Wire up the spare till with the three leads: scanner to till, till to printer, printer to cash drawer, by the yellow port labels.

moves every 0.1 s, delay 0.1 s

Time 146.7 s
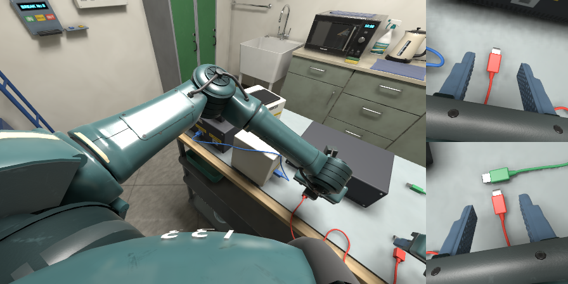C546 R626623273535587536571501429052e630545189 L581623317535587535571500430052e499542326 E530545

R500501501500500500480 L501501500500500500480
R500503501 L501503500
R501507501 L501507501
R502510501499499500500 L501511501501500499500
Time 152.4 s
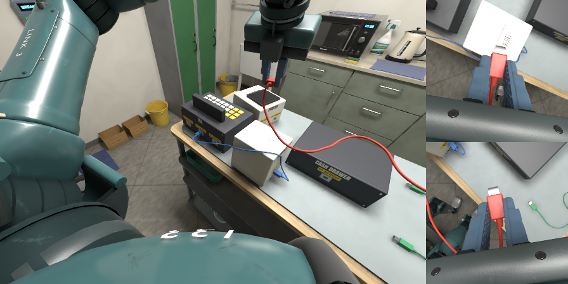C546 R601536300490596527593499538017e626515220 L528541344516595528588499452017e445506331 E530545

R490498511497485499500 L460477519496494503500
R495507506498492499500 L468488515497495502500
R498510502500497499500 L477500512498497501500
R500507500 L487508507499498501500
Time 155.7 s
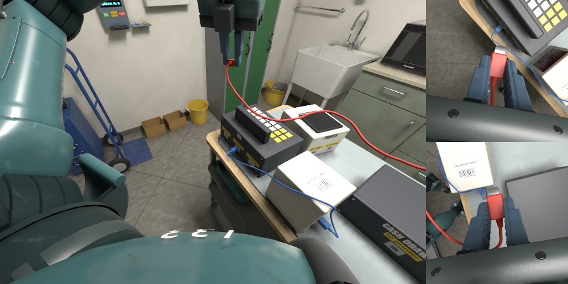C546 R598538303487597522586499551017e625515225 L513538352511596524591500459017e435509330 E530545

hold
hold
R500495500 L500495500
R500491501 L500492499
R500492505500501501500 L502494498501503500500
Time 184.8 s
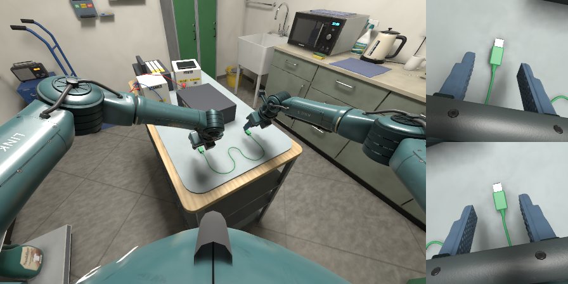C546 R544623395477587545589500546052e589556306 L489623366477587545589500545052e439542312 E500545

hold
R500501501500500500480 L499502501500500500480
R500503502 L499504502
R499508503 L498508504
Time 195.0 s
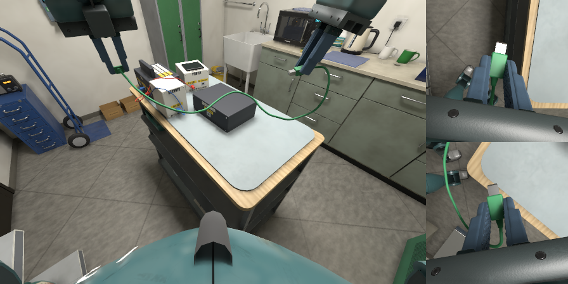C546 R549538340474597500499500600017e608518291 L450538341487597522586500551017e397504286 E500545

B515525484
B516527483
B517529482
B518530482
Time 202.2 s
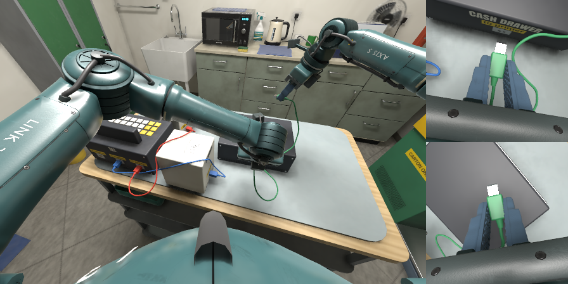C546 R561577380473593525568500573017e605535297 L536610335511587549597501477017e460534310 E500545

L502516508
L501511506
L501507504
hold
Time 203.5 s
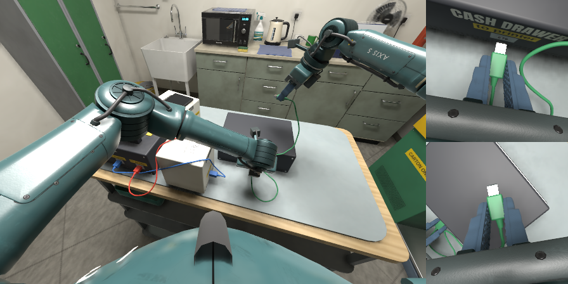C546 R561577380473593525568500573017e605535297 L537625341511586550597501476017e463544310 E500545

hold
hold
hold
L500500502
L501500504
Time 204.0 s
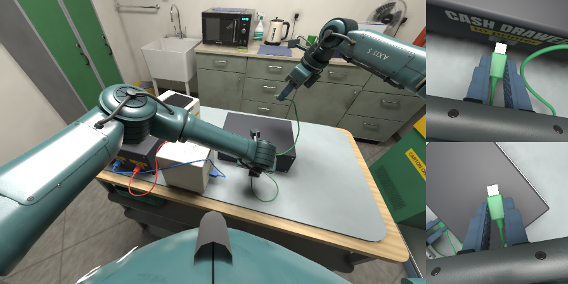C546 R561577380472593525568500573017e605535297 L537626342511586550597501476017e463545310 E500545

L502500504e504497499
L502500504
hold
L500499502
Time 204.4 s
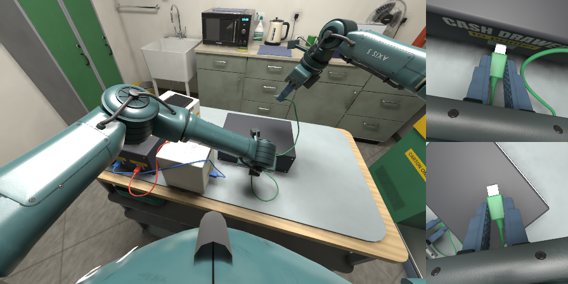C546 R561578380473593525568500573017e605536298 L538627343511586549597501476017e464545309 E500545

hold
hold
L501500504
L501500506
L502500509502500499500
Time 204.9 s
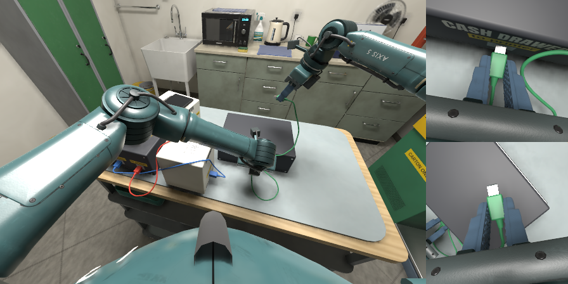C546 R561578380473593525568500573017e605536298 L538627344512586549597501476017e465545310 E500545

L502500511
L503500512
L503500513502500500500
hold
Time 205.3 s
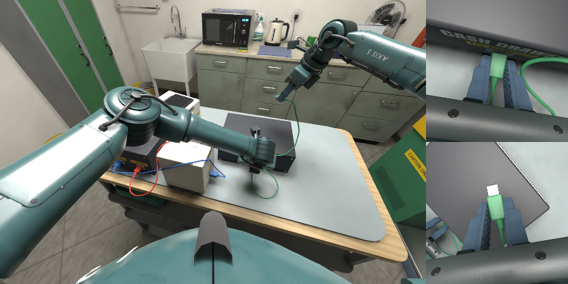C545 R561578380473593526568500573017e606536298 L539627345512586549597501476017e465546310 E500545

L502500510503500499500
hold
hold
L501500507502500499500
L501500504501500499500
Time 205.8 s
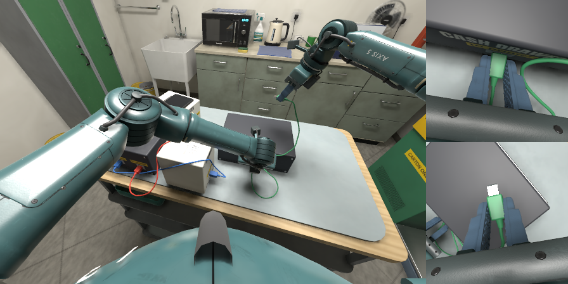C545 R561578380473593526568500573017e606536298 L539627346512586550597501476017e465546310 E500545

L500500502
L500500499500500500500
hold
hold
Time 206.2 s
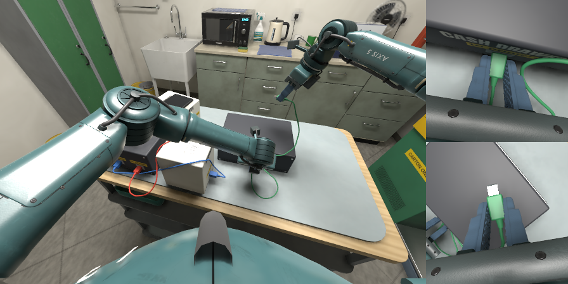C546 R561578380472593525568500573017e605536297 L539627345512586550597501476017e465545309 E500545

hold
hold
hold
L499500498
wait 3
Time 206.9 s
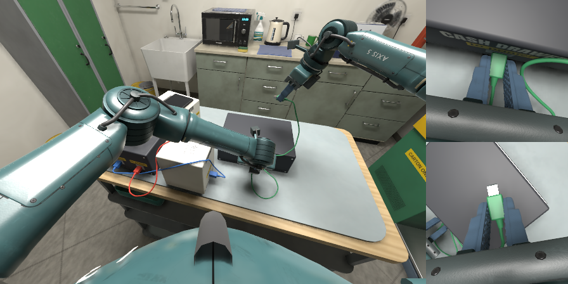C546 R561578380472593525568500573017e605536297 L539627345512586550597501476017e464545309 E500545

L499500498500500500515
hold
hold
hold
L500498500
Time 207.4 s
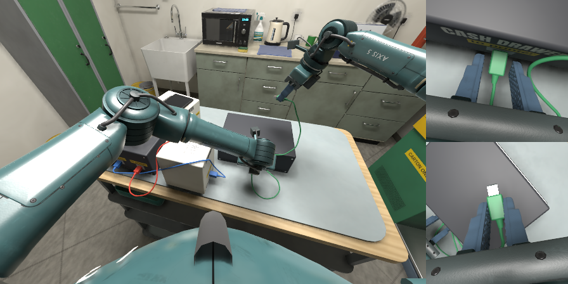C546 R561578380473593525568500573017e605536297 L538627344512586550597501475032e464545309 E500545

L500494499
L500487497
L499480496
L498471496
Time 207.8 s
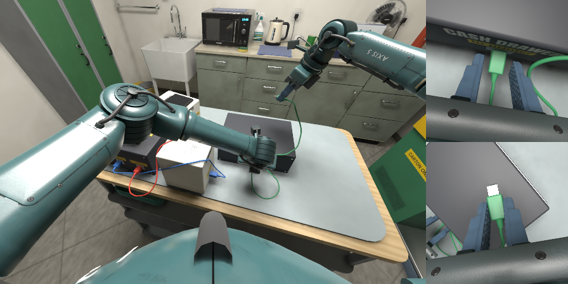C546 R561578380472593525568500573017e605536297 L538623343512586550597501476032e463542310 E500545

L497464496
L493460497499499500500
L486459498499496500500
L476459500498493500500e478472500
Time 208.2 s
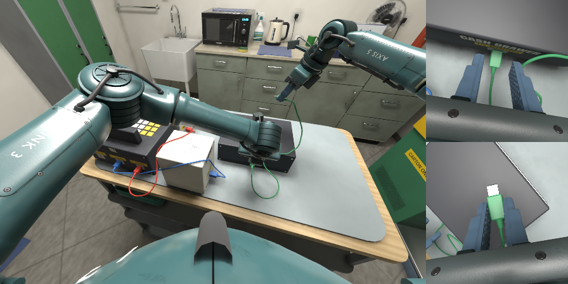C546 R561578380472593525568500573017e605536297 L536608342511586550597500477032e458532310 E500545

L466461501497490500500e472472499
L460465501496489500500e467475498
L458466501496488500500
L456467501497488500500
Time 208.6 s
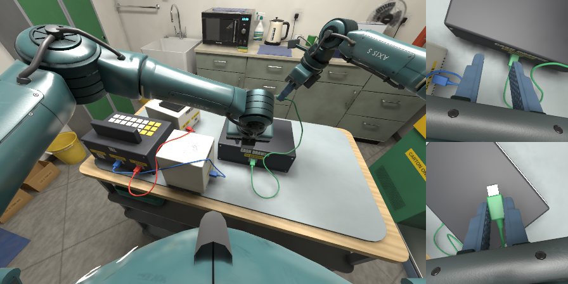C546 R561578380472593525568500573017e605535297 L522591342505588547600499491032e444521309 E500545

L455468501496487501500
L454470501496487501500
L454471502496487500500
L453472502496486500500
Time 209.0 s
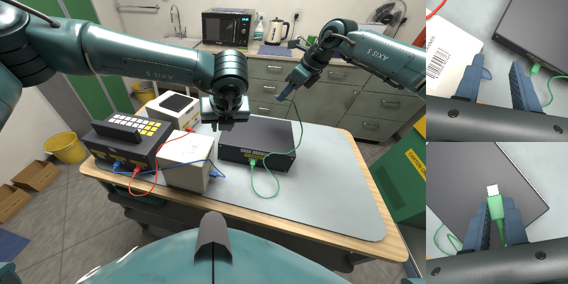C546 R561578380472593525568500573017e605535297 L500576343496591542599499512032e429514306 E500545

L453472501496486499500
L453471500496486499500e467487483
L453471501496487499500e469488482
L453471501496487499500e471491482
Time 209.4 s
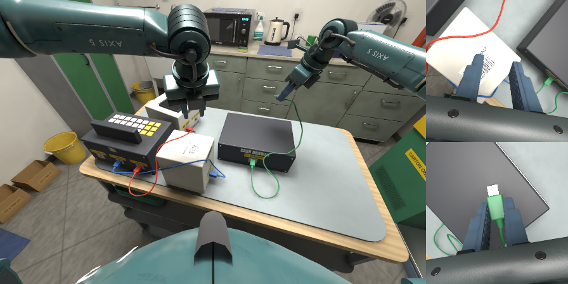C546 R561578380472593525568500573017e605535297 L480564343489593535595499531032e414509299 E500545

L454472501496487499500e473493482
L454471501496486499500
L454471501496486499500
L455472501497487499500
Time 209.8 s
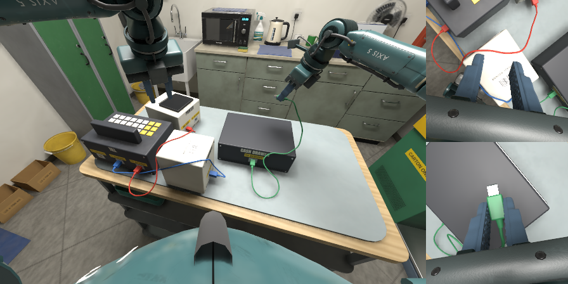C546 R561578380472593525568500573017e605535297 L463553343486595528588499547032e403507291 E500545

L456475501497487498500
L461482501497489498500
L470494501498491499500
L481505501499494500500
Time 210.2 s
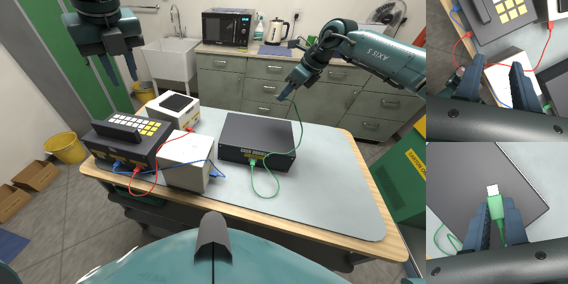C546 R561578380472593525568500573017e605535297 L444544344484596521578499563032e396507285 E500545

L492511500
L498510500
L500504500500500500500
hold
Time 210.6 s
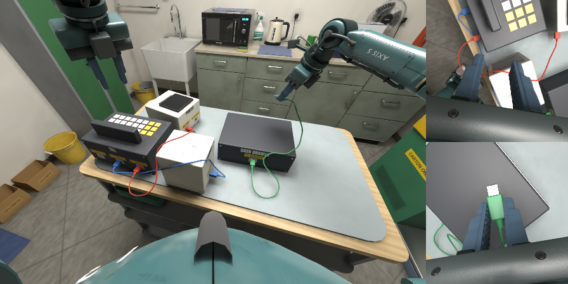C546 R561578380473593525568500573017e605535297 L442548343483597520576500565032e394509284 E500545

hold
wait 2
L501500501
L501500502
hold
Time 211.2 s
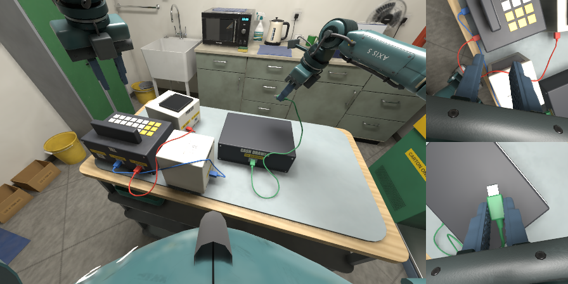C546 R561578380473593525568500573017e605535297 L442548344483597520576500565032e395509285 E500545

hold
hold
B501502501
B503506506
L499500500 B505513513
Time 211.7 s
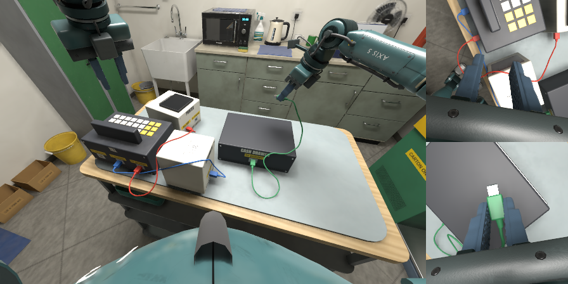C546 R561578380472593526568500573017e606535297 L442547344483596520576500565032e395509285 E500545

B507520519
B510526524
B512530529
B513533533
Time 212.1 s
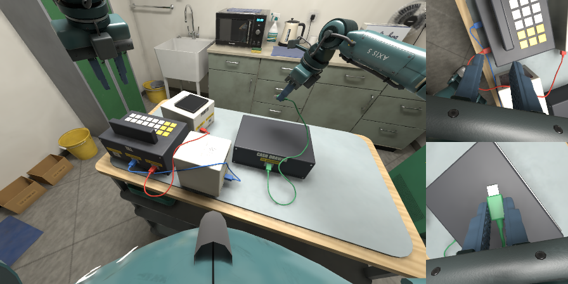C546 R561578380472593525568500573017e605535298 L442547344483596520576500565032e394509285 E500545

B513535534
B513535534
B512534533
B511532531
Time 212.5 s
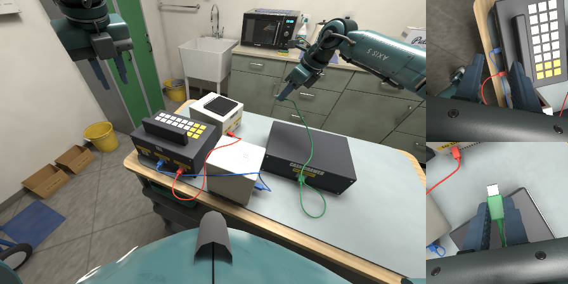C546 R561578380473593525568500573017e608535296 L442548344483597520576500565032e397509285 E500545

B510528527
B509522522
B507516516
B504509509
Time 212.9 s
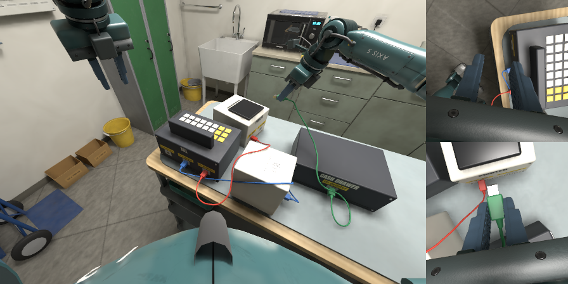C546 R561578380473593525568500573017e606535297 L442548344484597520576499565032e396509284 E500545

hold
hold
hold
hold
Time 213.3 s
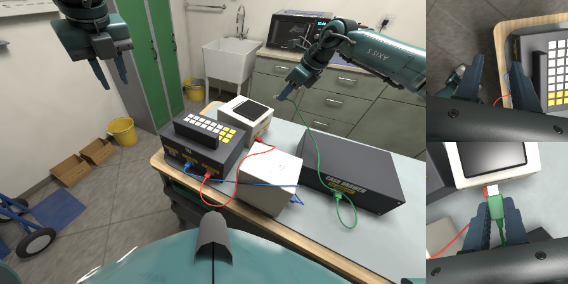C546 R561578380472593525568500573017e605535298 L442547344483597520576500565032e394509285 E500545

hold
hold
hold
R500495500 L501495500
R501492500 L503490501500501500500
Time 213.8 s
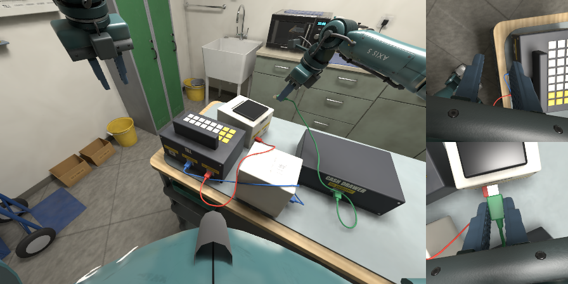C546 R561577380473593525568500573017e605535297 L442547344483597520576500565032e395508285 E500545

R503494500501500501500 L510489506501504501500
R507504501502500502500 L518493511502508502500
R511522503503500503500 L530503518504512503500
R514538503503500504500 L539514523506515504491
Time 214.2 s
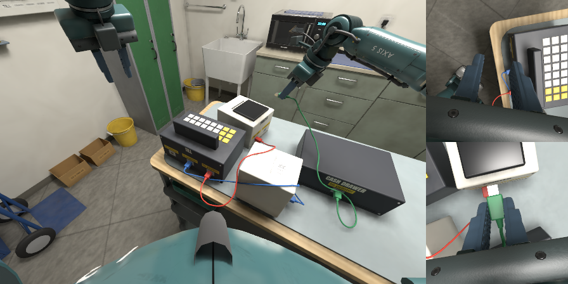C546 R563577380471592527568500573017e608537296 L448544347483596523581500558032e401507289 E500545

R515548503504500505500 L544521525506517504500
R515550503504500505500 L545523525506518503482
R512549503503500503500 L545523525507517502500
R509545503503500502500 L545524526508517502500
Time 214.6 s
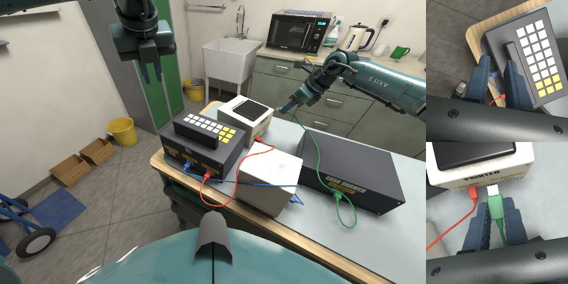C546 R569597381465588532568500573017e611547292 L466553358486592535593500537014e412509298 E500545

R503538504502500502500 L545524526508518502500e528509516
R499531505 L546523526507518501500e529510515
R495523506 L546522525507518500500
R494518506 L546523526508518500500
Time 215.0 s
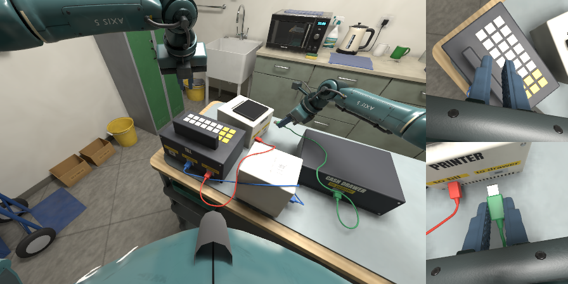C546 R570614383463587533568500574017e609554293 L488564370496587548600500508014e425514305 E500545

R495512505 L546523526508518499500
R497507503 L548524526508518499500
R499503501 L547523525508518499500
L547523525507518498500
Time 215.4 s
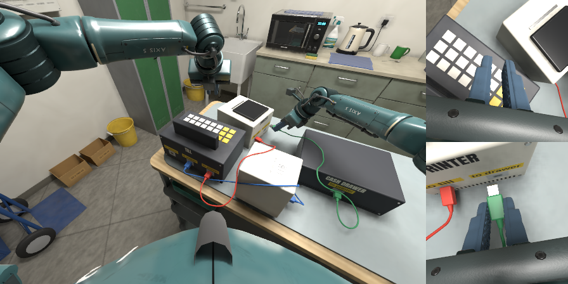C546 R568617385463587534568500573017e607556295 L508574381510582557598500482014e438523310 E500545

L548523525507518497500
L546523525507517497500
L541523522507515498500
L532524517506512498500
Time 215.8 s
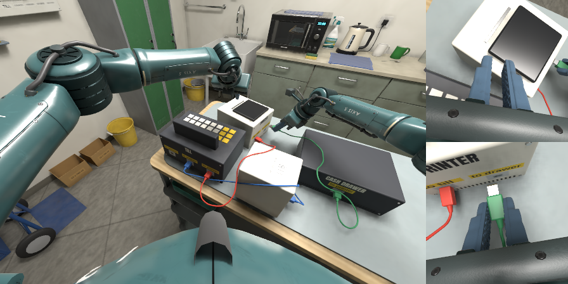C546 R568617385463587534568500573017e607556295 L525583389525577559592500461014e453535311 E500545

L521524511504508498500
L510524507502504498500
L503522504
L500519501
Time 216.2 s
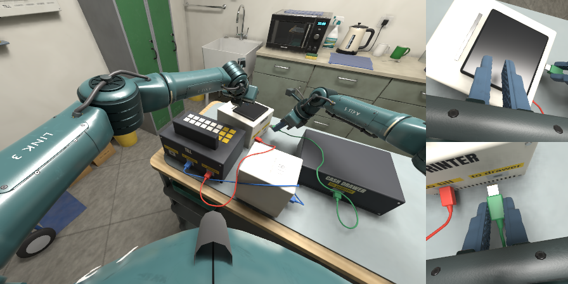C546 R568617385463587534568500573017e607556295 L533594393533573559587500451014e459543311 E500545

L499514501
L499510500
L500507500
L500504500
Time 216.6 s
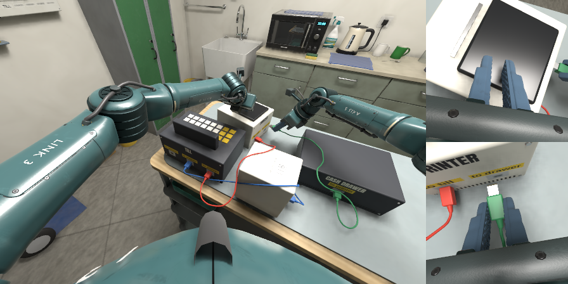C546 R568617385463587534568500573017e607556295 L533598394533573560587500451014e460545310 E500545

L500502500
hold
hold
hold
R500503502 L500502500
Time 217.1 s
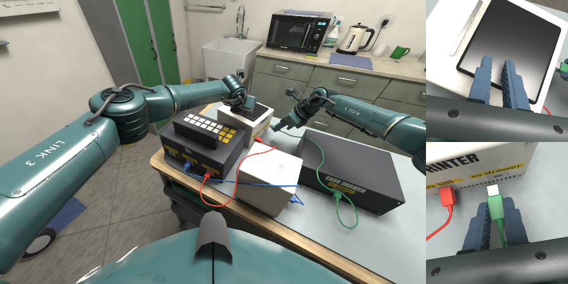C546 R568617385463587534568500573017e607556295 L533599394533573560587500452014e460546310 E500545

R499508503501500500500 L500505500
R498515505 L500507500
R498519506501501501500 L500509500
R497519507
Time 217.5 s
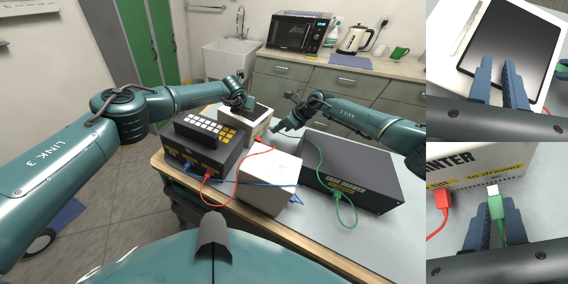C545 R568622387463586535568500573017e604559297 L533599394533572561588500452014e460546311 E500545

R497516508
R497511506
R498505504
hold
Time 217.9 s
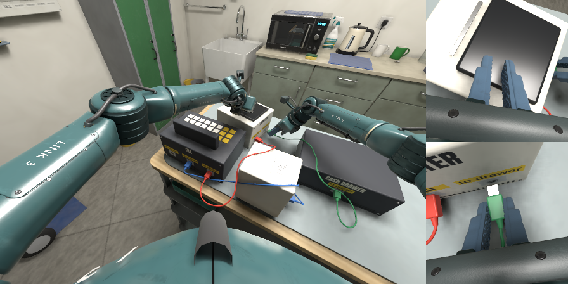C545 R567627389463586535568500573017e600561298 L533599394533572561588500452014e460546311 E500545

hold
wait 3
R500502502
hold
R500502502
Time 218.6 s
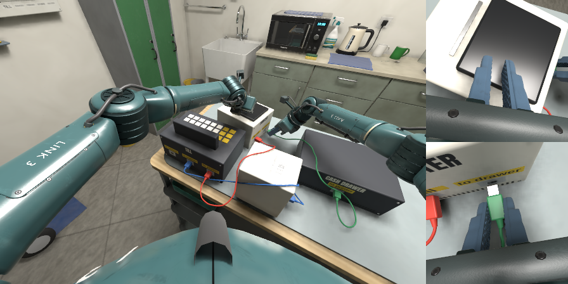C545 R567627389463586535568500573017e600561299 L533599394533572561588500452014e460546311 E500545

hold
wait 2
R499501502 L500508500
R498501504 L500507500
R497501505
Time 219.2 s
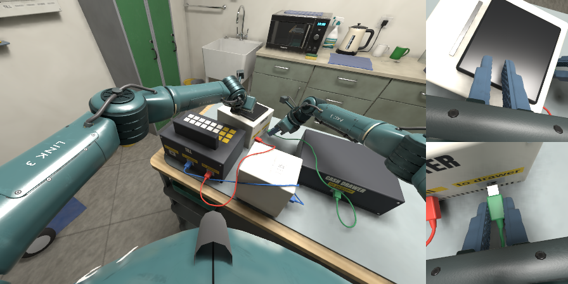C545 R566627389463586535568500573017e599561299 L533599394533572561588500452014e460546311 E500545

R497501504
R498501504
hold
hold
